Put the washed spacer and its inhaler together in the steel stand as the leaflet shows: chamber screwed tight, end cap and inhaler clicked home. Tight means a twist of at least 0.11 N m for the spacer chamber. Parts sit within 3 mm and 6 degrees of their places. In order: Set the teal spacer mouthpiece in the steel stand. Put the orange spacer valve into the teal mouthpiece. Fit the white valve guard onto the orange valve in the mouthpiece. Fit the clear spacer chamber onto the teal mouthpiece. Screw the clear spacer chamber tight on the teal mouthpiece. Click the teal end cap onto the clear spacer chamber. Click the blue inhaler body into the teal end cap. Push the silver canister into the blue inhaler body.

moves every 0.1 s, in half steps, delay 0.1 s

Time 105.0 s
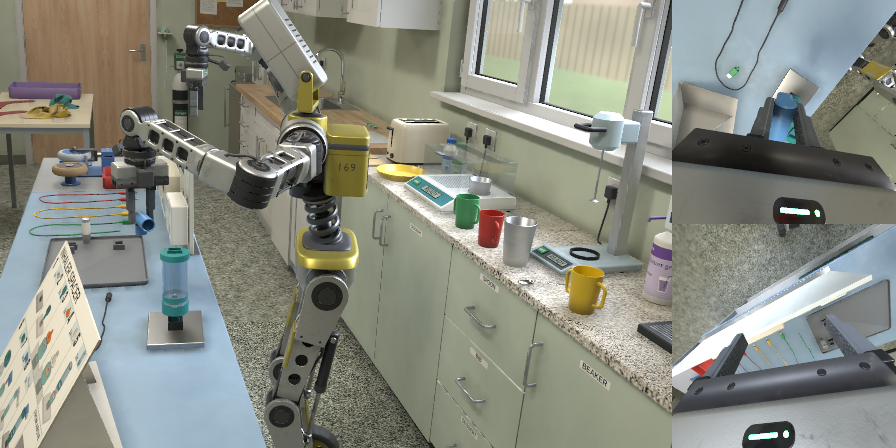C519 R403593768500600500505500400110e452552820 L406627613499600499585501552028e469596585

L596490470501530498500
L581500461501530498500
L561508462501524498500
L542510469500518498500
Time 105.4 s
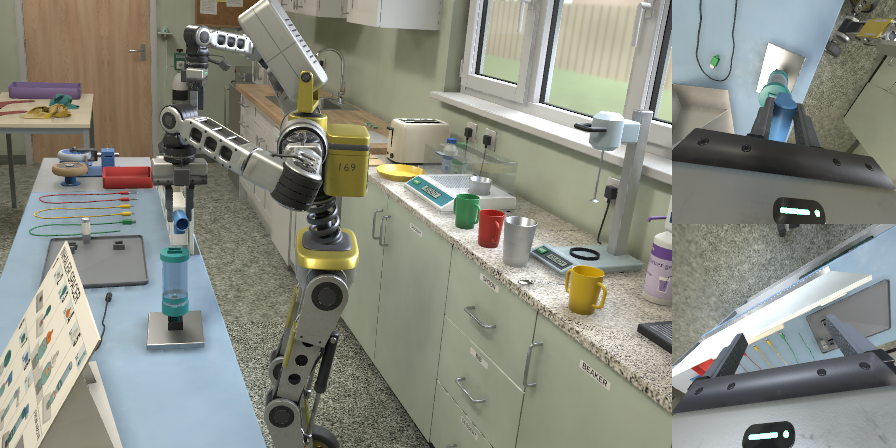C519 R404593768500600500505500400110e452552820 L427625607500600500595500531028e491594582

L521508478
L509504487500502500500
hold
hold
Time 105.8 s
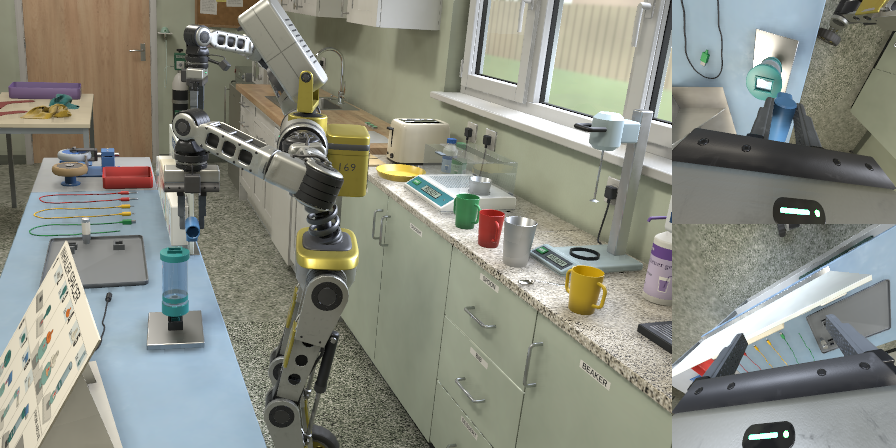C519 R404593768500600500505500400110e452552820 L433626602500600500597500523028e499594583

hold
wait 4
L494502500
L485502499
L475504498
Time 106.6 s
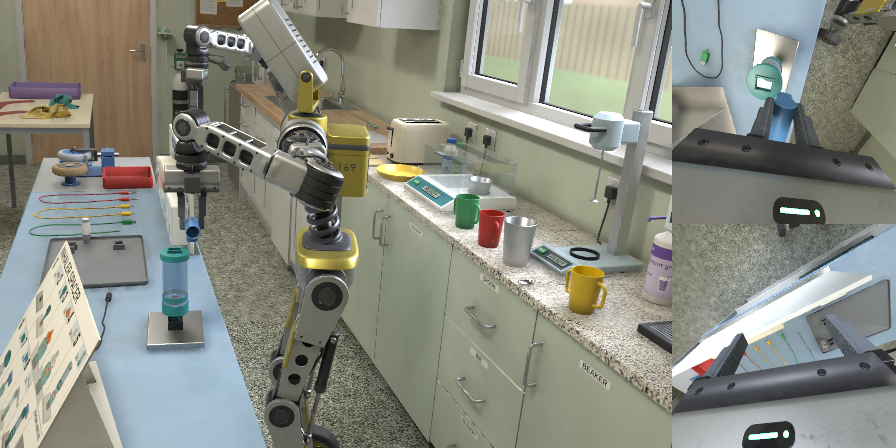C519 R404593768500600500505500400110e452552820 L433626602500600500597500523028e499594583

L465506498500502500500
L467510498
L473514498
L484520500
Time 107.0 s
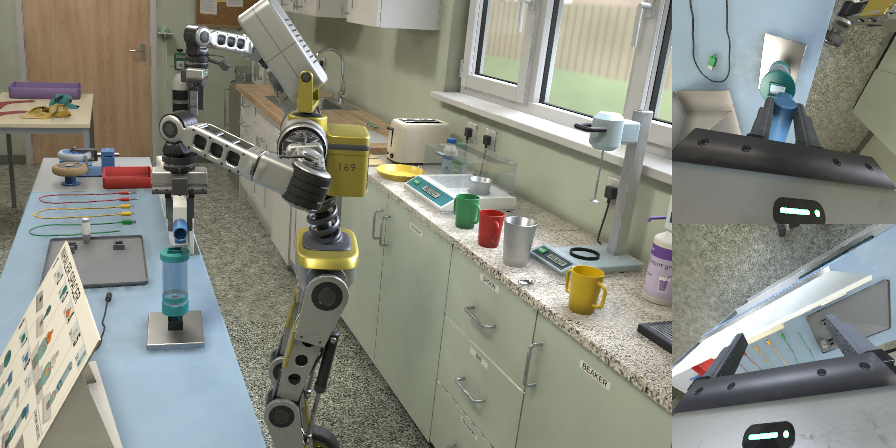C519 R403593768500600500505500400110e452552820 L426628601500600500597500523028e492594583

L494524500
L500526500
L502526500
L500524500
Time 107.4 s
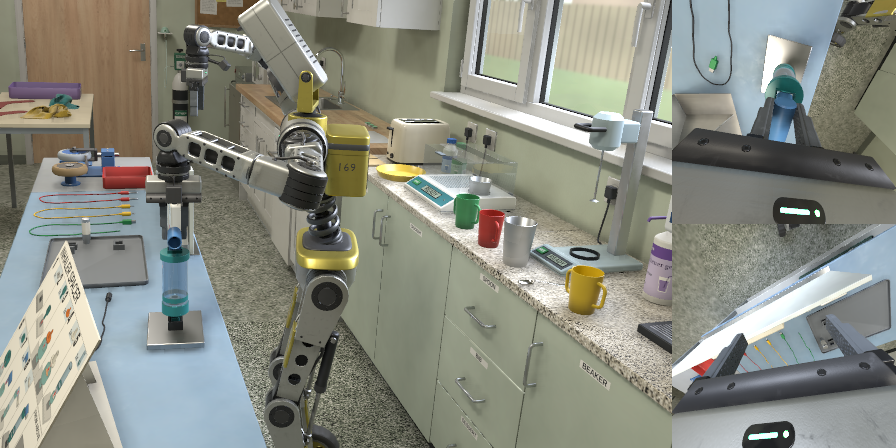C519 R404593768500600500505500400110e452552820 L424633601500600500597500523028e492594583

L500520500
L500516500
L500518500
L500522500
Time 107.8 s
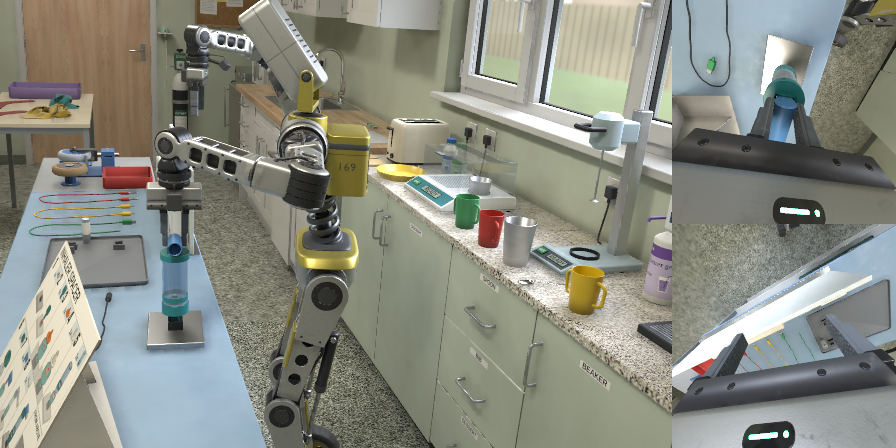C519 R404593769500600500505500400110e452552820 L424636601500600500597501523028e493594583

L500524500
hold
hold
L500516498
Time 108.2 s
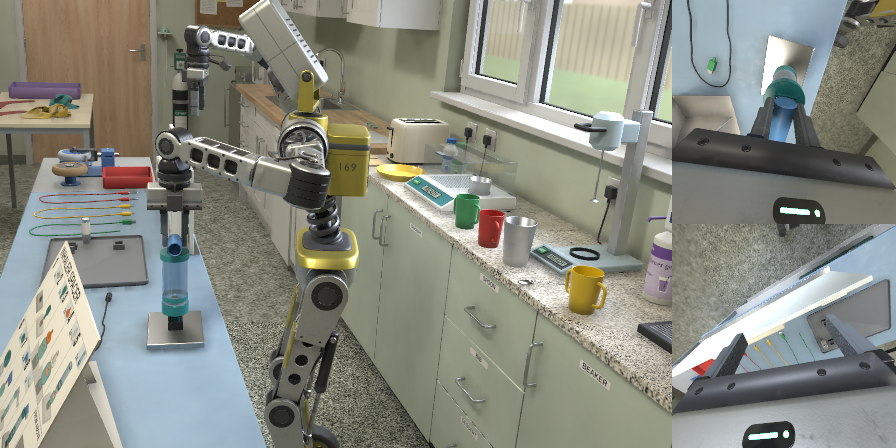C519 R404593769500600500505500400110e452552820 L424636602499600500597501523028e493594583

L500510500
L502504500
L502500500500500498518
L502498500
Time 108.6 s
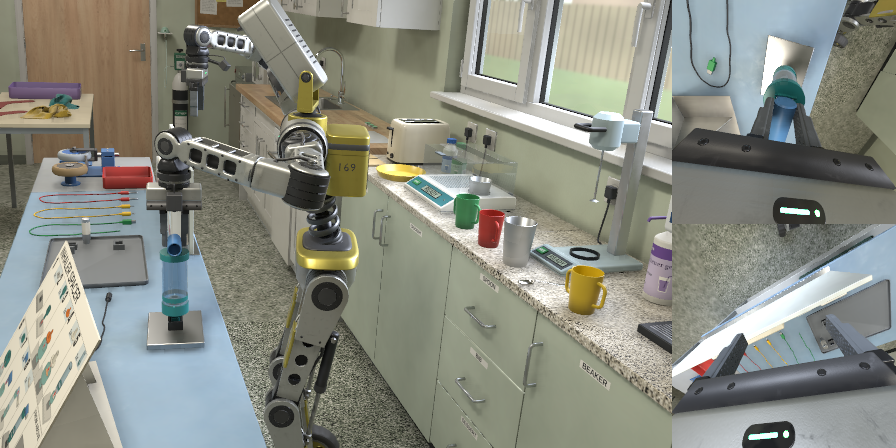C519 R403593769500600500504500400110e452552820 L424636601499600500597501523028e493594583

hold
hold
hold
L500492500
L500482500
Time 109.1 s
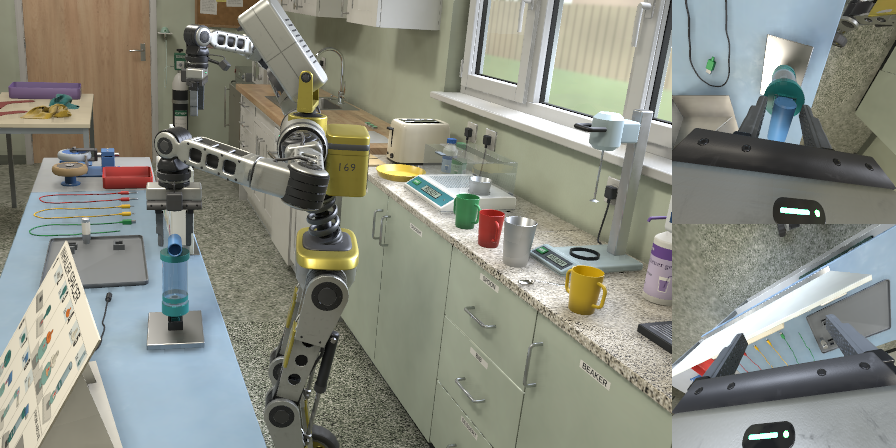C519 R404593768500600500505500400110e452552820 L424636601500600500597500523046e492594583

L499468502
L497456505
L490458517502498501500
L480468534504498501500
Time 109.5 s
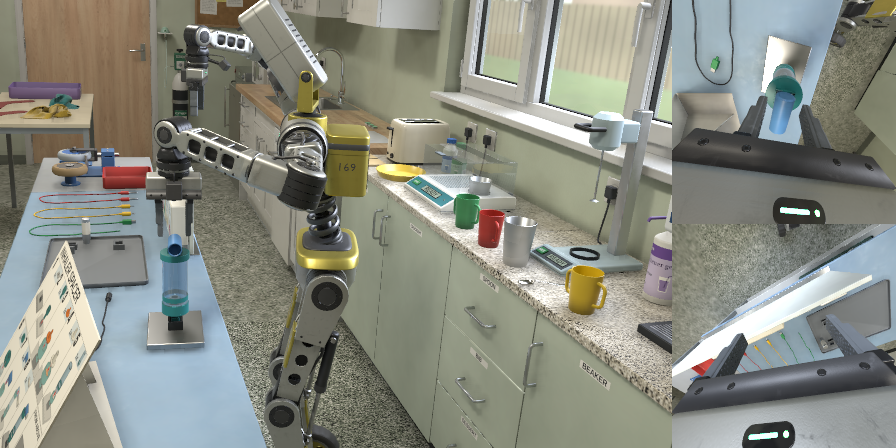C519 R404593768500600500505500400110e452552820 L424629602500600500597500523046e490594582

L465486558507496502500
L454504579509494502500
Re500500500 L446516592511492503500e430500509
L442522599512492505500
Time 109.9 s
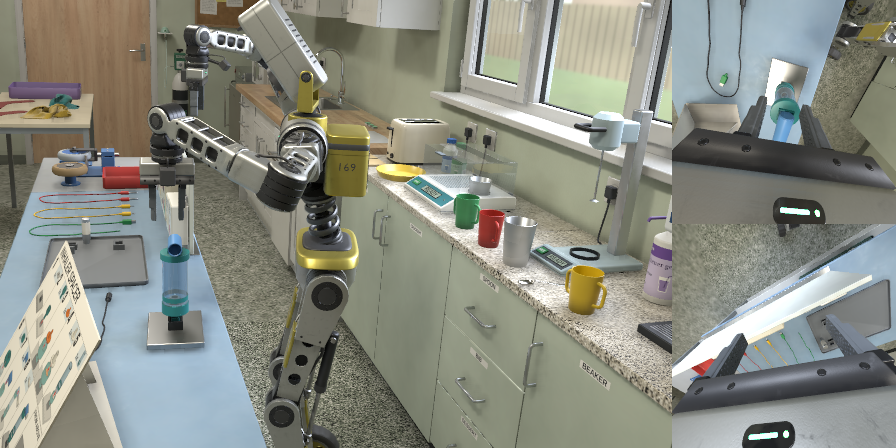C519 R404593768500600500505500400110e452552820 L416626614498600504597500526046e479595583

L439520602512492505500
L437518604514490505500
L435514603516490506500
L434512601516490506500
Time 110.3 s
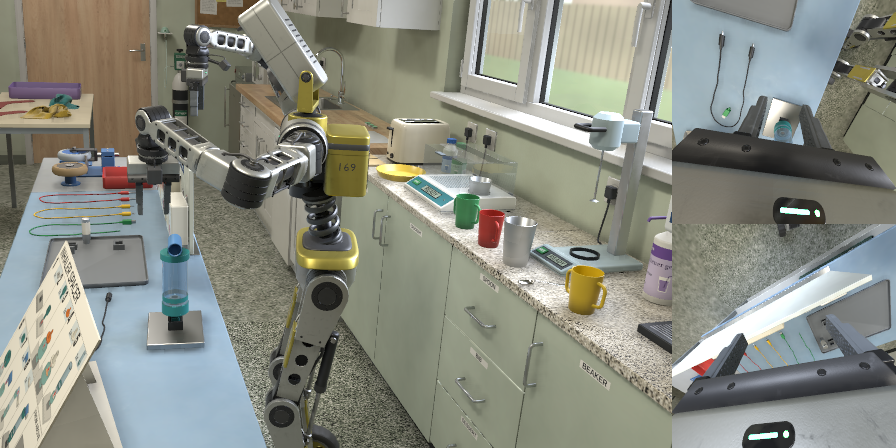C519 R403593768500600500505500400110e452552820 L403630636494599513595501532046e461596587

L432508601516490508500
L430506600516488508500e429506546
L429504598516488508500e434504549
L428502598517488510500e439506552
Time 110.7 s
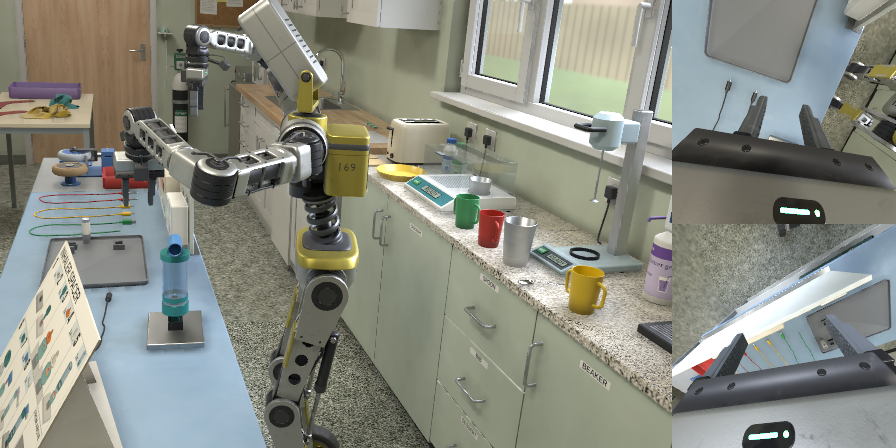C519 R404593768500600500505500400110e452552820 L390632656489597523592501539046e444598597

L425500597519486512500
L424500593519486512500
L426502591519486512500
L425506589519484512500
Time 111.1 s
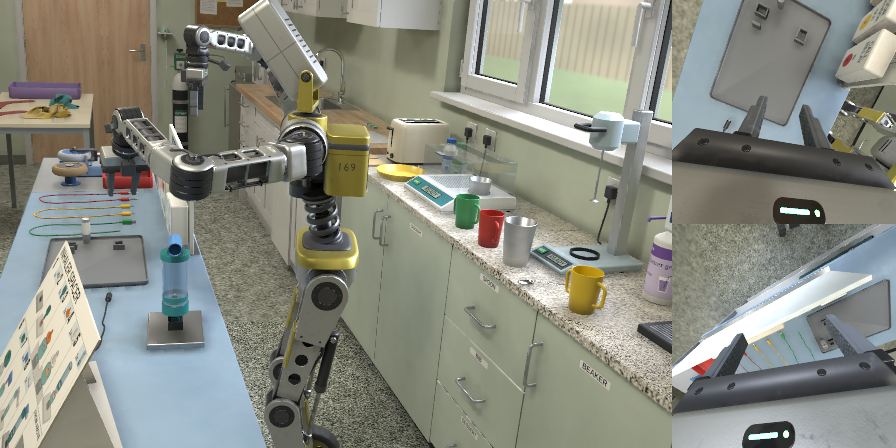C519 R404593768500600500505500400110e452552820 L371632681478591536587501549046e430600609

L425514587520484514500
L424522585520484516500
L428530582520482514500
L431538579518484514500
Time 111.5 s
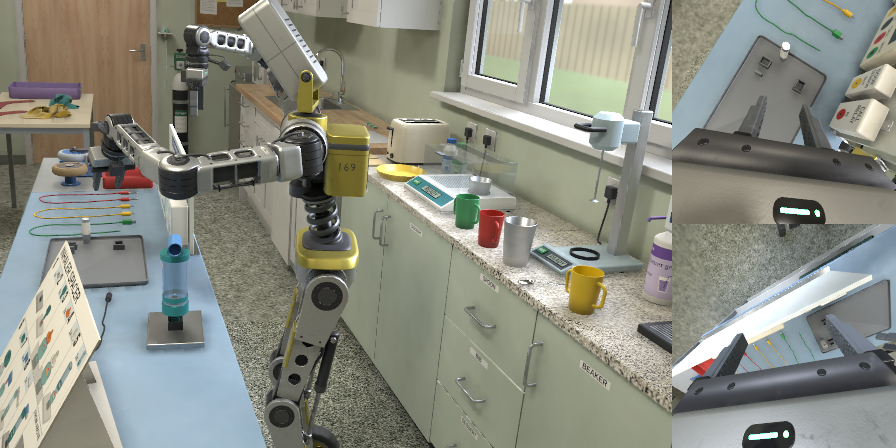C519 R404593768500600500505500400110e452552820 L355635700466582545581501559046e421605623

L434548574516484515500
L439556571516486515500
L446562565514486513500
L452562557511488512500
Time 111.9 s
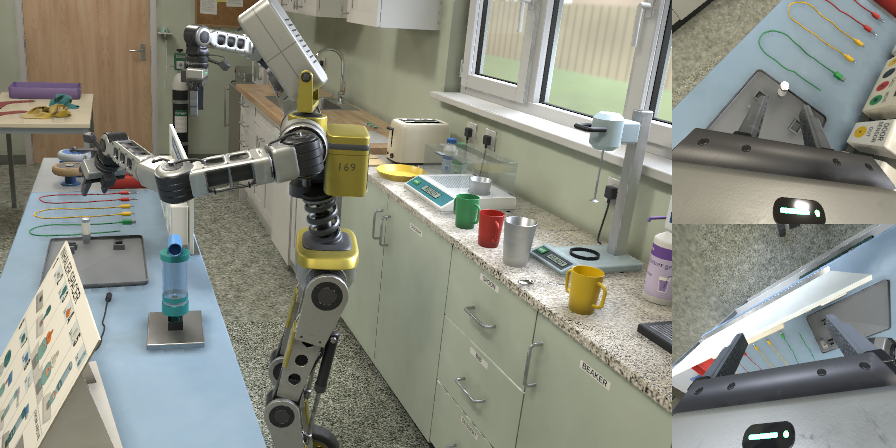C519 R404593768500600500505500400110e452552820 L341645718453572551573499568046e417612638

L464552544509490510500
L474540529506494507500
L483524515503496505500
L491514506
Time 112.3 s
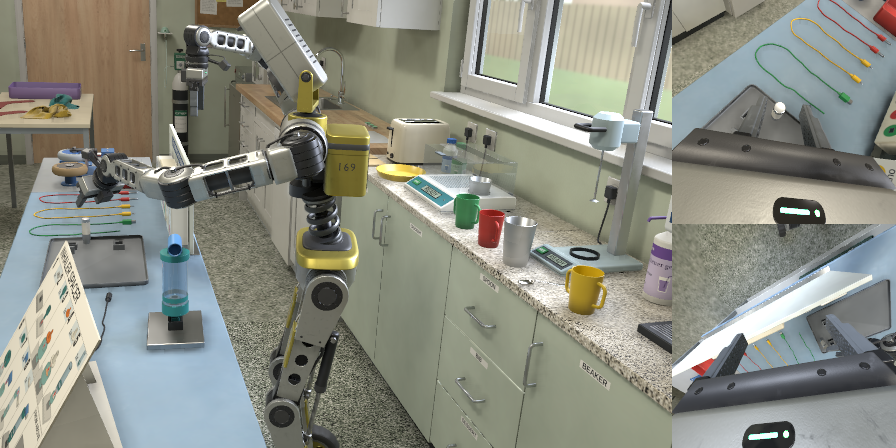C519 R403593769500600500505500400110e452552820 L333656729445565552568498573046e416618651

hold
hold
hold
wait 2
L498506500
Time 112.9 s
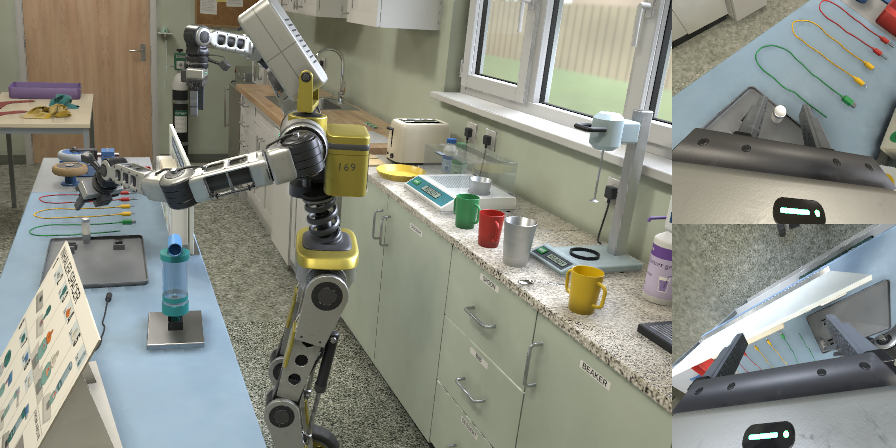C519 R404593768500600500505500400110e452552820 L332658730444564552568499574046e416619653

L496514501
L495526503
L493536506
L491540506498500500500
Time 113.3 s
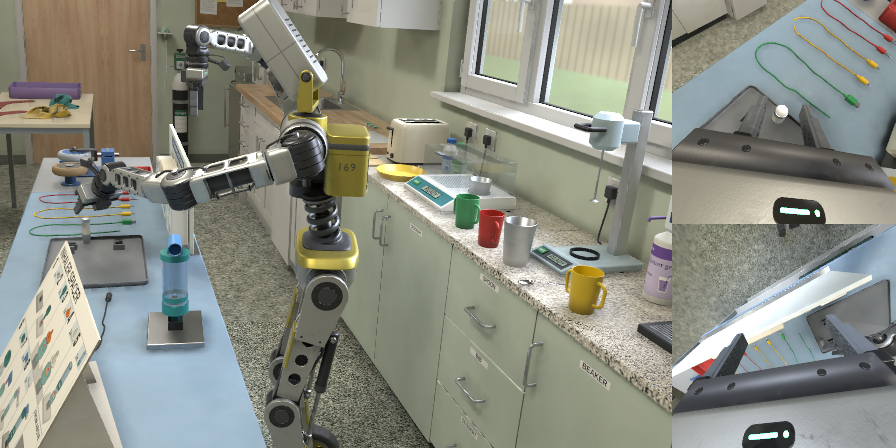C519 R404593768500600500505500400110e452552820 L331662730444564552568499574046e417620655

L492534508
L495526505
L497516503
L498508500
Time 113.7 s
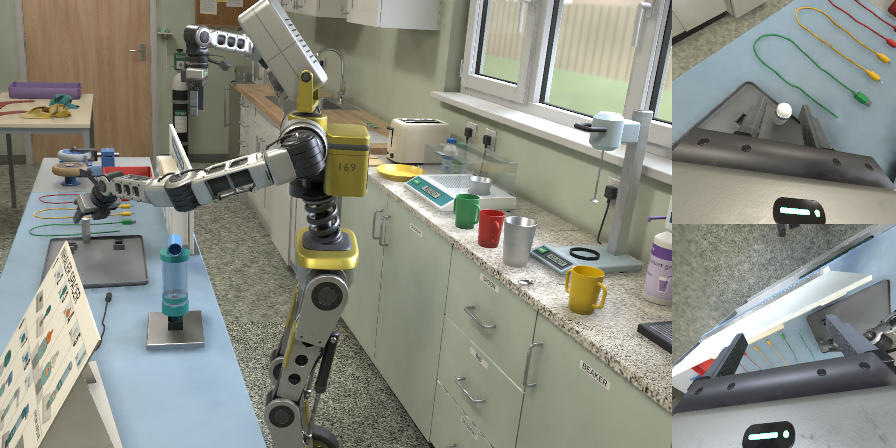C519 R404593769500600500505500400110e452552820 L329669731444565552568500574046e418623660

hold
hold
L500500500500500500471
hold
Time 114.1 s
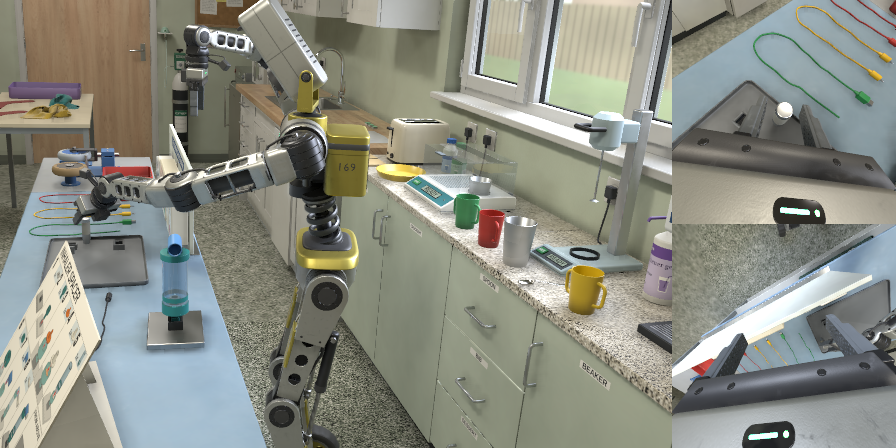C519 R404593768500600500505500400110e452552820 L329670731444565552568500574045e418623661

hold
hold
hold
L500500500500500500493
L500500500500500500504
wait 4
L500490500
L500478498
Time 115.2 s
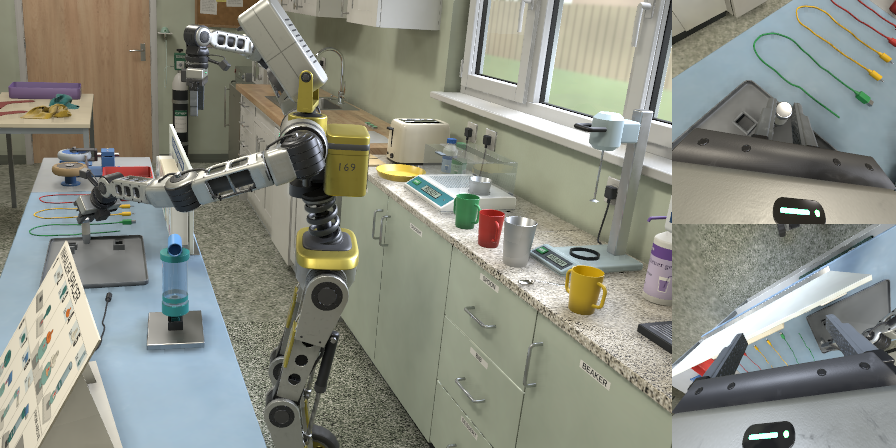C519 R404593768500600500505500400110e452552820 L329670731444565552568500574022e418623661

L500462494500498500500
L502448485500494498500
L504432468498486492500
L510422448499478488500
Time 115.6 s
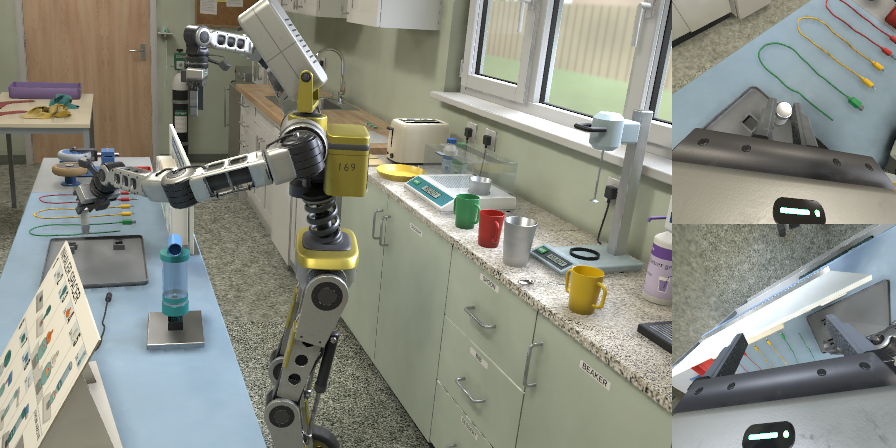C519 R403593768500600500505500400110e452552820 L329660729443566549565499576022e417620657

L518420430498470484500
L524424416497464480500
L537430408499462478500
L548438404500462475500
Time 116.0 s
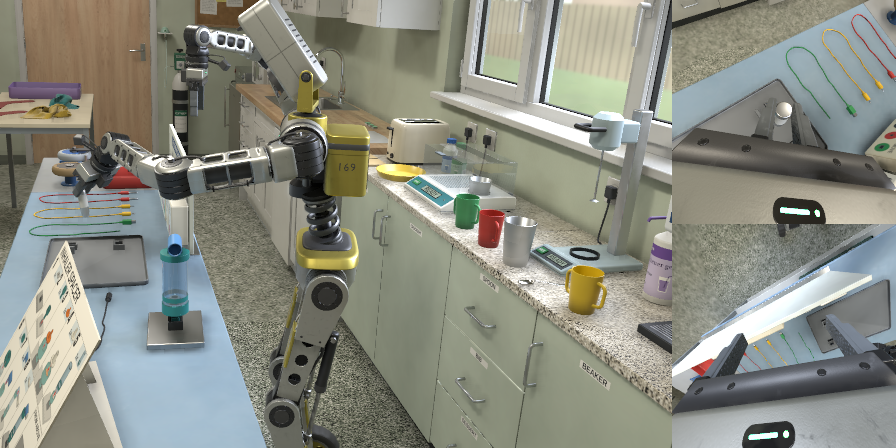C519 R403593768500600500505500400110e452552820 L334643713442574534544493589022e415611643

L558446403502464475500
L565454406503466472500
L572464406503466472500
L578470407503468472500
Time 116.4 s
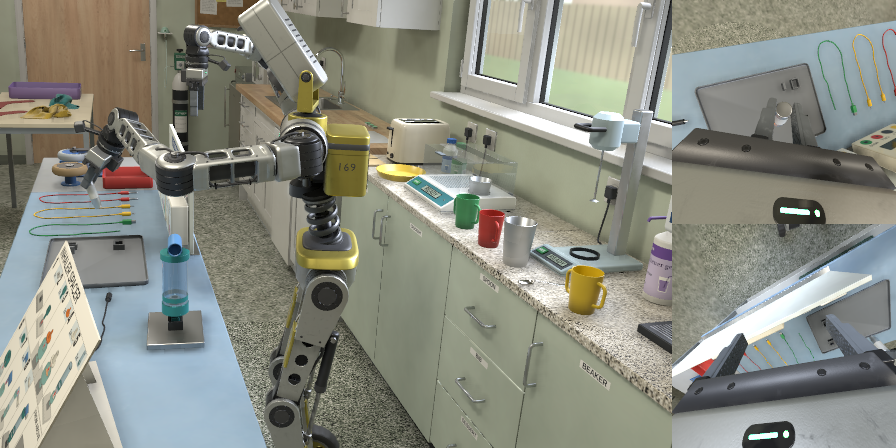C519 R404593768500600500505500400110e452552820 L348631691449583521516485598022e419604627

L583478409505470472500e540482428
L584484413508470473500
L587490417508472473500
L588494416508474473500
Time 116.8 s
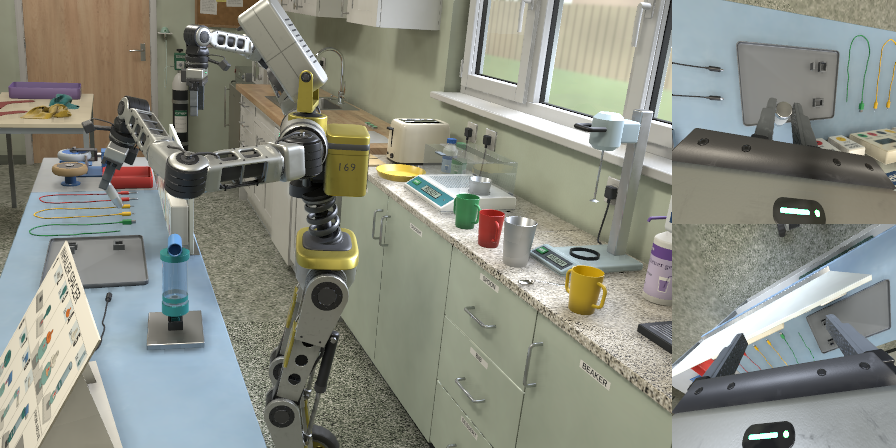C519 R404593768500600500505500400110e452552820 L366626672461591514489480597022e428600612

L591498418510474473500
L593502419510474473500
L595504419510474473500
L595506419512476474500
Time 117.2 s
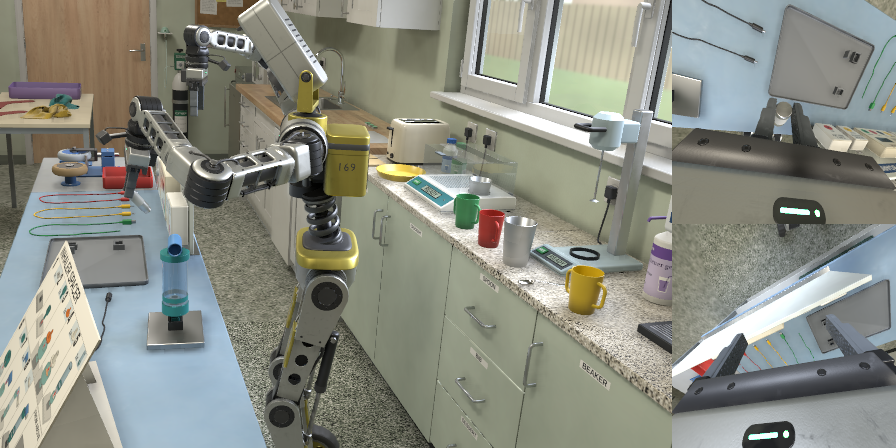C519 R403593768500600500505500400110e452552820 L386626654476596514466478591022e442600598

L596510421513476476500
L594512423513476476500
L594514423513476476500
L594516423513476476500
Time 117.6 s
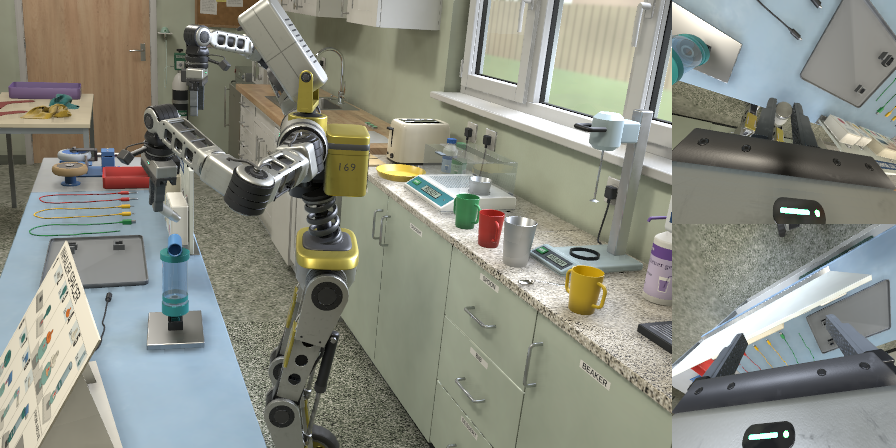C519 R404593768500600500505500400110e452552820 L407628636489597520445477581022e465599586

L592516424515474476500
L590518422515474478500
L587520421515474478500e617468508
L586522421516474480500e605474517
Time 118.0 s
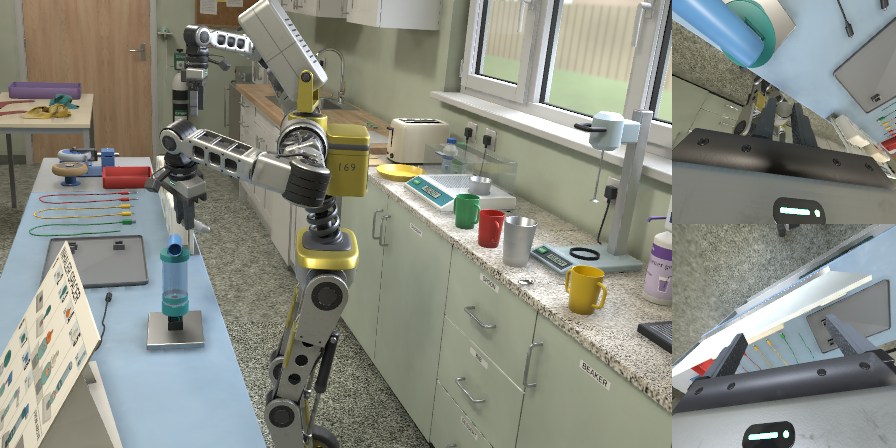C519 R404593768500600500505500400110e452552820 L428632619501595530427480565022e493593583

L584522422514472480500e586478522
L579524421514470480500
L572524418516468480500
L564526416516468482500
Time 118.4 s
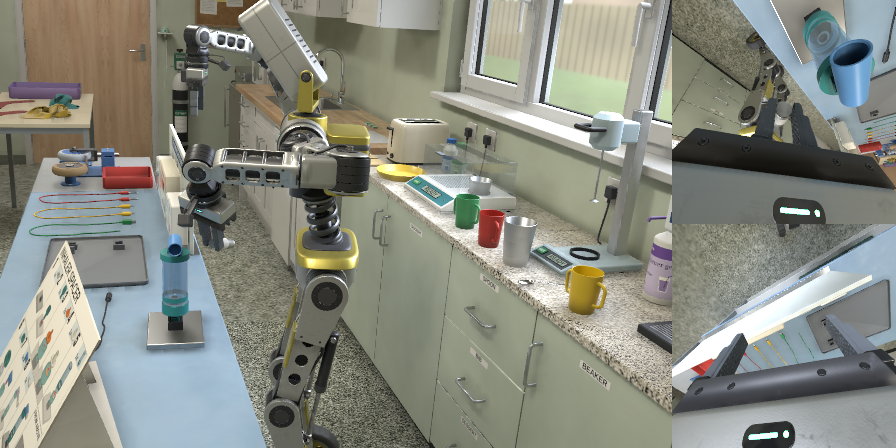C519 R404593768500600500505500400110e452552820 L444636604506591540414485548022e513587588

L549524414516464482500
L532522412518458483500e491502496
L501518413517454485500e468514485
L470510421516454488500e447520478
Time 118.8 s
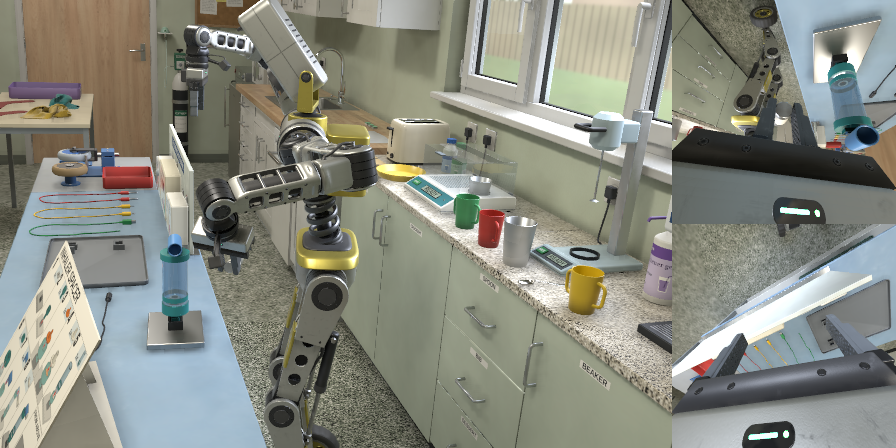C519 R404593769500600500504500400110e452552820 L456642582502582556401493514022e516585589

L441502436512458491500e434528475
L424496451509462494500
L426492469505472497500
L440492482504482499500
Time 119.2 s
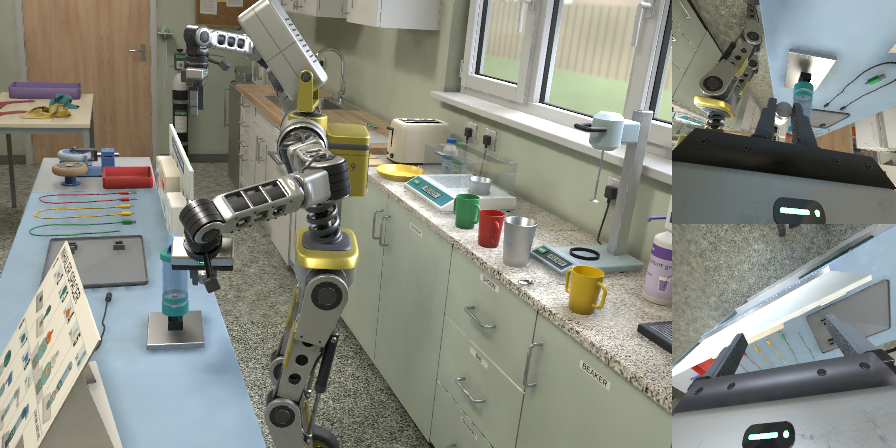C519 R403593768500600500505500400110e452552820 L444642569489577563401499483022e503591584

L461494491502490500500
L481496497
hold
hold
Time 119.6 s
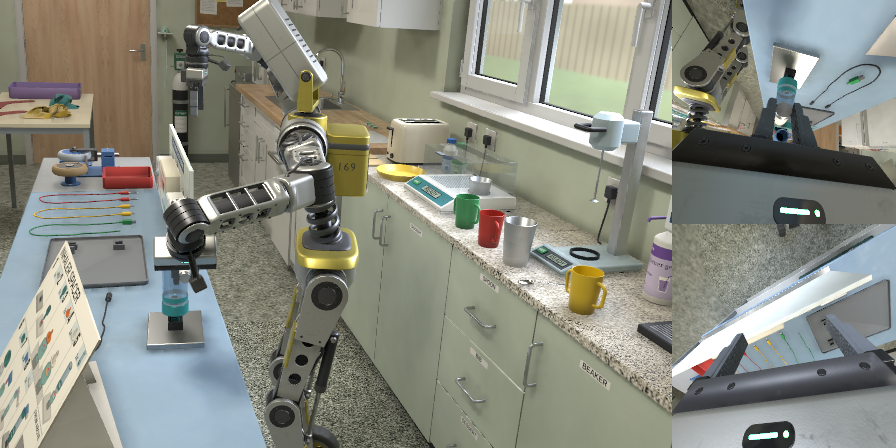C519 R403593768500600500505500400110e452552820 L437641567485576563403500477022e496593583

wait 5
L496496501
L492492502
L489488505
L486484510
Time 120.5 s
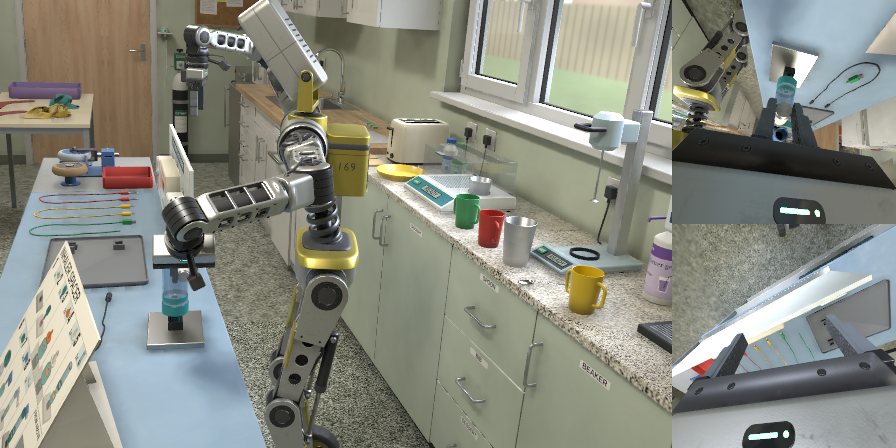C519 R404593768500600500505500400110e452552820 L436640567485577563403500477022e495593583

L483484513
L482484511
L486488512
L491494515
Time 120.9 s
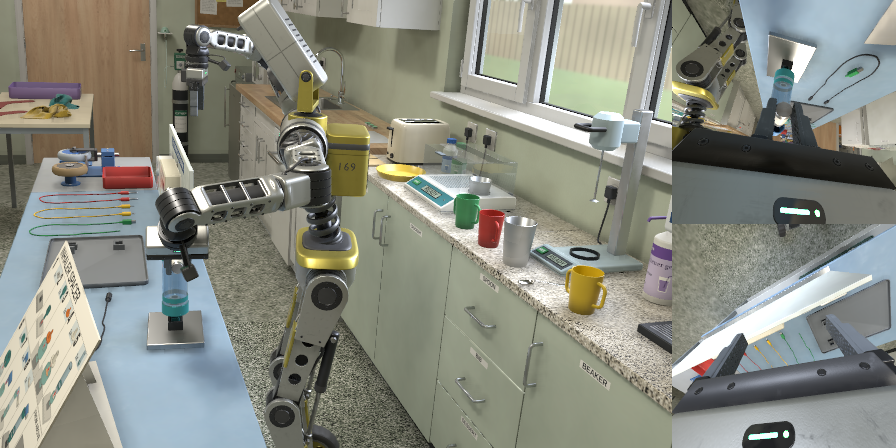C519 R404593768500600500505500400110e452552820 L432637569485577563403500477022e494593583

L496496517
L496498517
L496500517
L496502517
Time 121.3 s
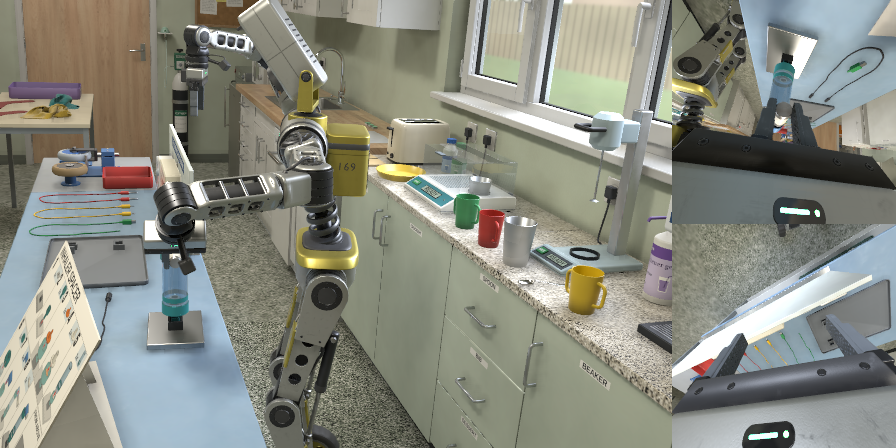C519 R404593768500600500505500400110e452552820 L431636572485577563403500477022e495593583

L496500517
L496500517
L497500513
L498500507
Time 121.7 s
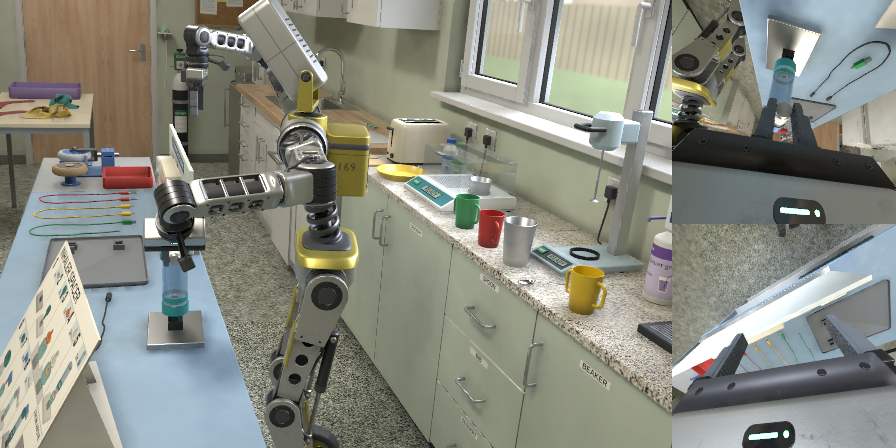C519 R404593768500600500505500400110e452552820 L430636577485577563403500477022e497592583

hold
hold
L500500506
L499500511
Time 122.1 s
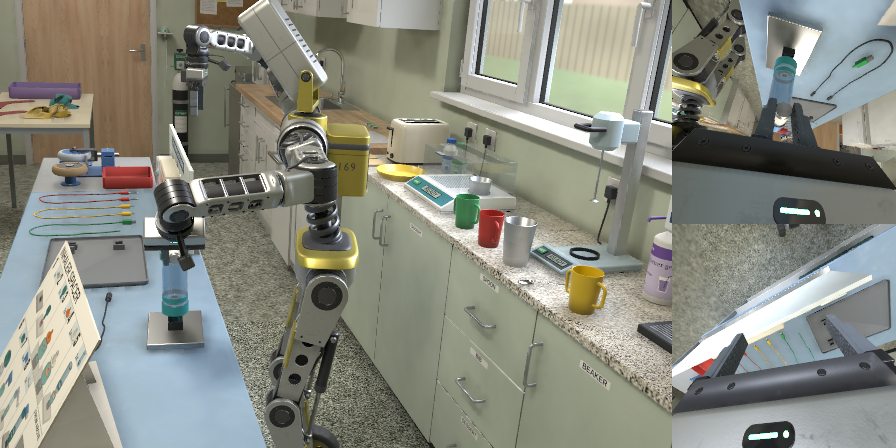C519 R404593768500600500505500400110e452552820 L429636577485576563403500477022e498592583

L498500515
L496498517
L498498515
L499500513
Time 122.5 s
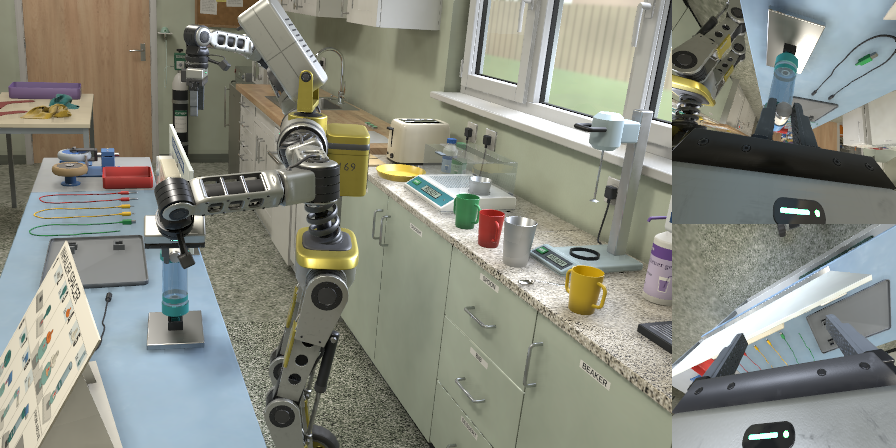C519 R404593768500600500505500400110e452552820 L429636581485577563403500477022e499592583

hold
L499500502
hold
hold
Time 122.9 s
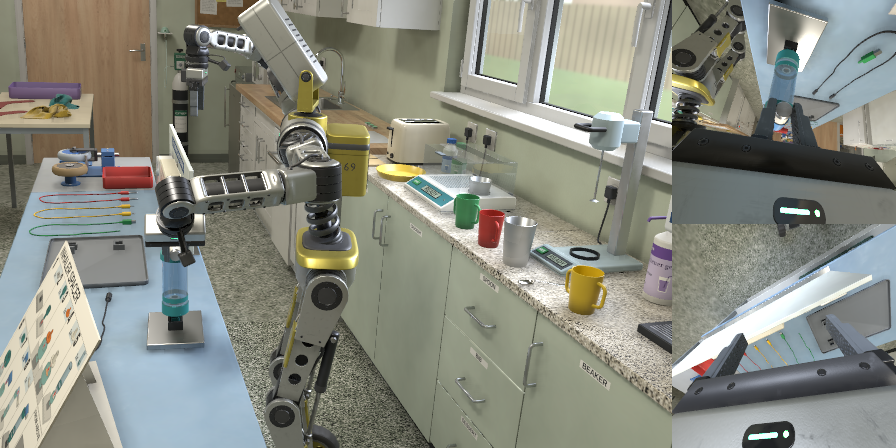C519 R404593768500600500505500400110e452552820 L429636582485576563403500477022e499591584

L499500504
L498500509
L497500513
L496500517
L498500515
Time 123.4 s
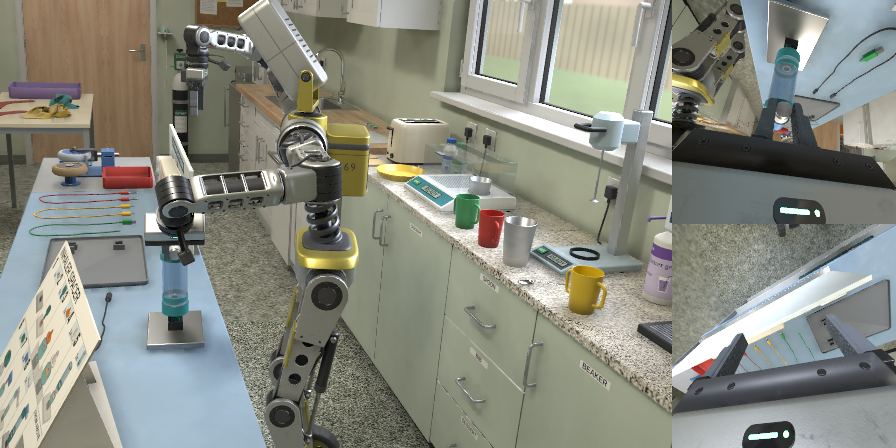C519 R404593768500600500505500400110e452552820 L428636584485576563403500477022e500591584

L499500511
hold
hold
hold
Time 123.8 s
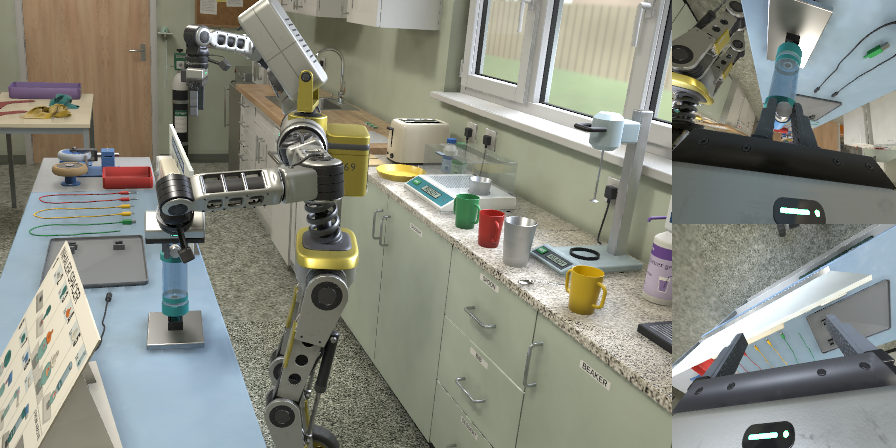C519 R404593768500600500505500400110e452552820 L428636587485576563403500477022e501591584

L498500500
L499500502
L499500502
L500500502
hold
